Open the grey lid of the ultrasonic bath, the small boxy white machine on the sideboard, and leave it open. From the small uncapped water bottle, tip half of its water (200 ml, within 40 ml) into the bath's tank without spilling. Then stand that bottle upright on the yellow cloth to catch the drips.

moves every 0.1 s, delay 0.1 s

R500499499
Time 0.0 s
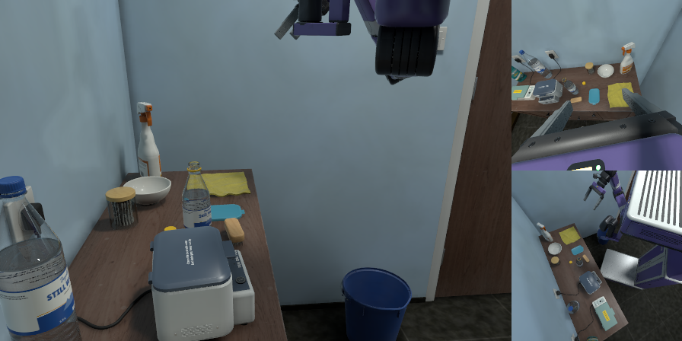C521 R520506530435573478471503596110e610527559

R499501496500499500500e504499499
R498505491499497500500e510497497
R495511482497494500500e504505498
R492517473495491500500e493516499
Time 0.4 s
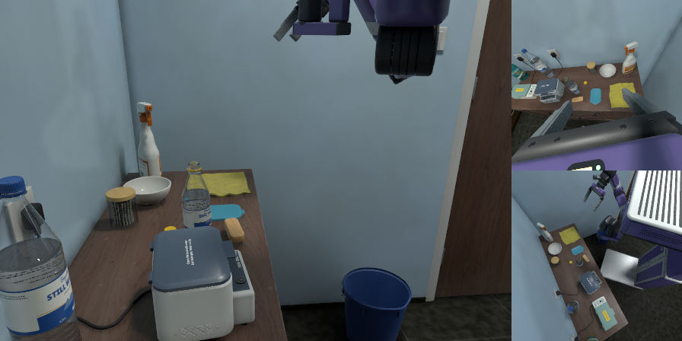C521 R520508528436573475468504595110e612526559

R489524464494488500500
R488528458494485500500
R488531455494484500500
R488531455494484500491
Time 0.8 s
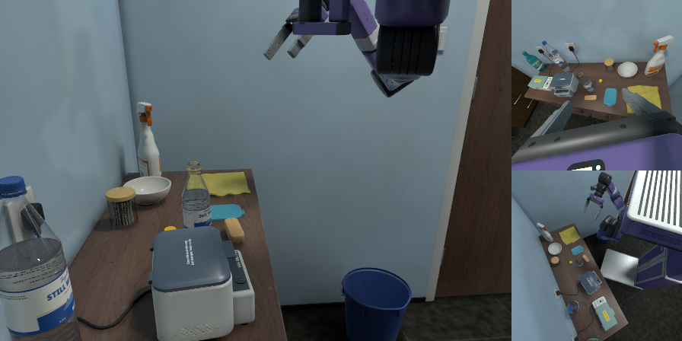C521 R515520512443570457450512586110e606536558

R489531455494484500500
R490531455495483500483
R490531455496484501500
R490531456496484501483
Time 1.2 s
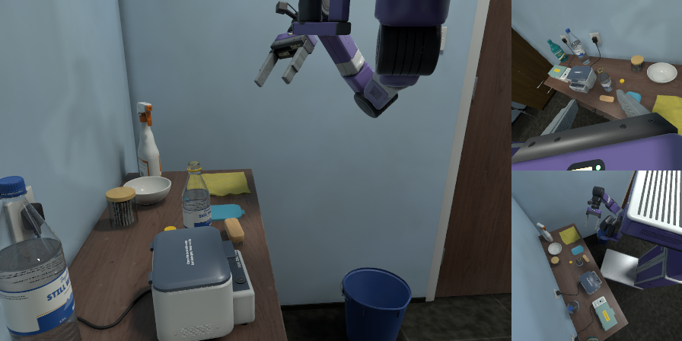C521 R510534492456566439430518569087e594551555

R491531456496485501500
R491532457497485501484
R492532457497485502500
R492532457497486502483
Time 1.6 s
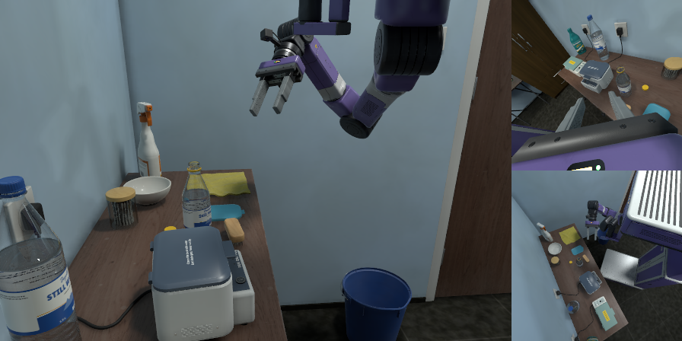C521 R506548473471561427416520550054e582566547

R493532457497486502500
R494532458498487503483
R494532458498488503500
R494532458499488504488
